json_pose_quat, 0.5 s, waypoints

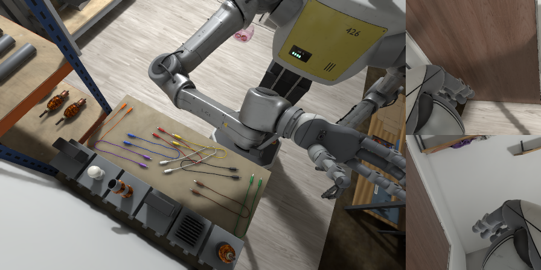R 591 98 1438, 69 44 58, -44 89 -15, 104, tips 9 -10 133, 25 112 135, 6 113 135, -11 113 131. L 332 327 848, 12 -17 -98, -82 -57 0, 104, tips 9 10 133, 25 -112 135, 7 -113 135, -11 -113 131. Base. Camera 763 -117 1720, -38 -12 -92, -48 88 8
{"right": {"position": [0.591, 0.098, 1.438], "rotation": [0.872, -0.170, 0.426, 0.168], "gripper": 0.104, "thumb": [0.009, -0.010, 0.133], "index": [0.025, 0.112, 0.135], "middle": [0.006, 0.113, 0.135], "ring": [-0.011, 0.113, 0.131]}, "left": {"position": [0.332, 0.327, 0.848], "rotation": [0.049, 0.882, -0.458, 0.094], "gripper": 0.104, "thumb": [0.009, 0.010, 0.133], "index": [0.025, -0.112, 0.135], "middle": [0.007, -0.113, 0.135], "ring": [-0.011, -0.113, 0.131]}, "base": [0.000, 0.000, 0.000]}

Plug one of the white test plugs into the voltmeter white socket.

{"right": {"position": [0.683, -0.091, 1.288], "rotation": [0.446, 0.436, 0.692, 0.363], "middle": [0.007, 0.113, 0.135]}, "left": {"position": [0.332, 0.328, 0.848], "rotation": [0.050, 0.882, -0.460, 0.093]}}
